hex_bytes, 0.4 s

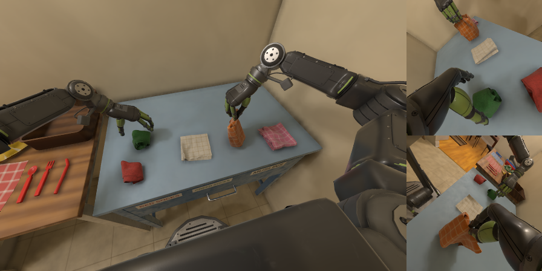R 128 390 399, 6 100 1, -95 6 -32, 0, tips 15 41 124, 22 52 126, 3 49 126, -12 47 121, -27 49 109. L -282 460 381, 0 100 -1, -97 -1 -26, 96, tips 15 12 123, 21 -106 124, 4 -107 125, -12 -107 122, -28 -103 103. Base. Head -15 52. Camera 1372, 0 79 61, 100 0 0

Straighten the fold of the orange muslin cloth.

7F87F47C37FA803822FFF800800800800800800800800800800800800800800800800800800800800800000800800800800800800800800800800800800800800800800800800800800
